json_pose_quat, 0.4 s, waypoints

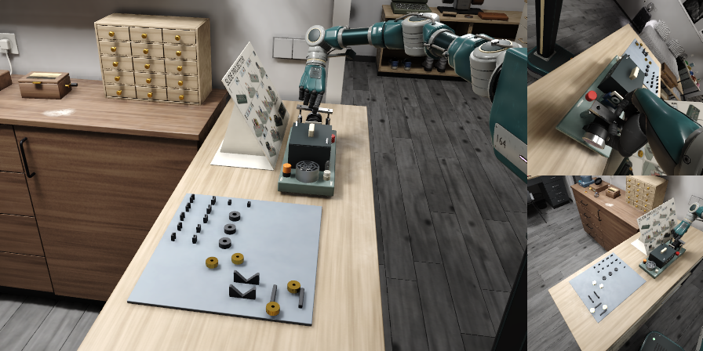R 338 -634 117, 7 -7 -99, 22 97 -5, 8, tips 18 31 107, 18 62 108, 6 45 62, -11 43 56, -22 42 51. Base. Camera 672 781 695, -11 -87 -49, -99 12 2
{"arm": {"position": [0.338, -0.634, 0.117], "rotation": [0.040, 0.110, 0.993, -0.031], "gripper": 0.008, "thumb": [0.018, 0.031, 0.107], "index": [0.018, 0.062, 0.108], "middle": [0.006, 0.045, 0.062], "ring": [-0.011, 0.043, 0.056], "little": [-0.022, 0.042, 0.051]}, "base": [0.000, 0.000, 0.000]}

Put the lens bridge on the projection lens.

{"arm": {"position": [0.338, -0.634, 0.115], "gripper": 0.000, "thumb": [0.017, 0.034, 0.105], "index": [0.019, 0.057, 0.105], "middle": [0.006, 0.045, 0.063], "ring": [-0.010, 0.043, 0.056], "little": [-0.021, 0.041, 0.051]}}
